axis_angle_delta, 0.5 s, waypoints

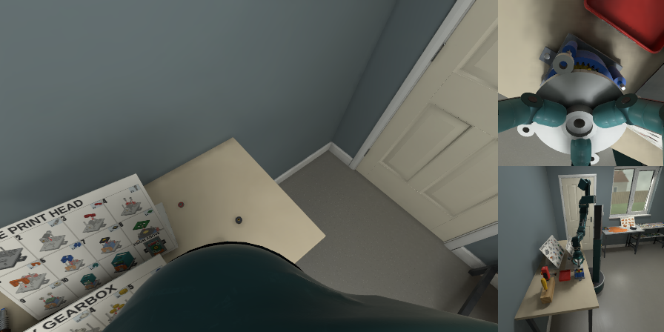R -16 604 126, 0 0 -100, 42 -91 0, 25, tips 0 -23 136, 18 10 136, -17 10 136. Base. Camera 100 -17 785, 55 -13 -82, -23 -97 0

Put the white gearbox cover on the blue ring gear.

position: -0.1 0.0 -2.6; rotation: -0.78 0.63 0.00 1.1; gripper: 1.0; thumb: 0.0 0.4 -0.2; index: -0.4 -0.6 -0.4; middle: 0.3 -0.5 -0.3
base: 0.0 0.0 0.0
